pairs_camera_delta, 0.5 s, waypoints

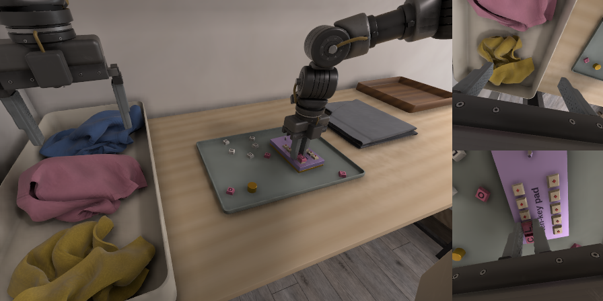R 208 8 635, -1 80 60, 92 -22 31, 17. L -216 -35 333, -1 81 59, 91 -23 33, 110. Camera 423, 1 -81 -59

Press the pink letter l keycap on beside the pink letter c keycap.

R: position x=+0 y=+1 z=+0 rotation rx=-0.5 ry=-0.1 rz=+0.1 grip=+10 | L: position x=+0 y=-1 z=+2 rotation rx=-0.1 ry=+0.0 rz=+0.0
